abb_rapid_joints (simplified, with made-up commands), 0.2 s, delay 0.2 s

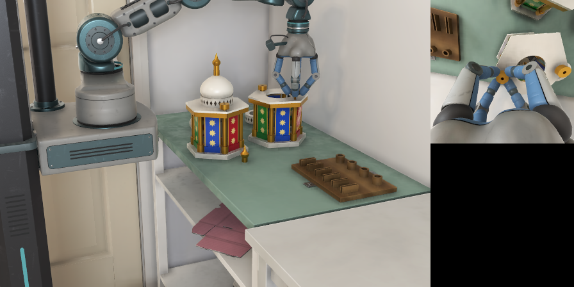R joints -81 90 57 44 -1 79 -66, 606 86 923, 0 0 -100, 53 85 0, 20, tips 0 -20 156, 20 0 156, 0 19 157, -19 0 157. Torso joints 580. Base. Camera -173 -1286 1304, 34 88 -33, 93 -37 -1
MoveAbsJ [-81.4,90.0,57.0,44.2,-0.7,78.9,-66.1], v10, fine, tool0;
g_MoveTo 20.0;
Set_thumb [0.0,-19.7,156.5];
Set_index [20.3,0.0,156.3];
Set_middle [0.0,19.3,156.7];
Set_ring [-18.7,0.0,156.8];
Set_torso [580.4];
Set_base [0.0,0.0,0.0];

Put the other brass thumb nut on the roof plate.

MoveAbsJ [-81.7,90.4,57.7,44.7,-0.6,77.7,-66.2], v30, fine, tool0;
g_MoveTo 5.5;
Set_thumb [0.0,-7.6,150.4];
Set_index [-1.4,0.0,143.7];
Set_middle [1.5,-1.6,144.7];
Set_ring [1.2,0.0,146.1];
Set_base [0.1,0.0,0.0];
